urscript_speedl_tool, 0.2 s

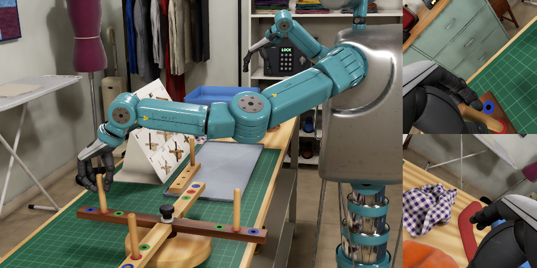R 217 348 1943, 0 100 0, -77 0 63, 96, tips 15 -12 123, 21 106 124, 4 106 125. L -263 476 1107, 7 100 -2, 96 -7 -27, 13, tips 15 -29 124, 24 -58 125, 6 -57 124. Base. Camera 624, -1 30 95, 100 3 0

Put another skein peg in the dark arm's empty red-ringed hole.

speedl(in_tool([0.000, 0.000, 0.000, 0.00, 0.00, 0.00]), a=5) # right
rq_move(0) # right
set_thumb([0.000, 0.000, 0.000]) # right
set_index([0.000, 0.000, 0.000]) # right
set_middle([0.000, 0.000, 0.000]) # right
speedl(in_tool([0.026, 0.011, -0.105, 0.04, 0.00, 0.18]), a=5) # left
rq_move(170) # left
set_thumb([0.000, 0.046, 0.000]) # left
set_index([-0.001, -0.057, -0.001]) # left
set_middle([0.000, -0.062, 0.004]) # left
set_base([0.000, 0.000, 0.00])
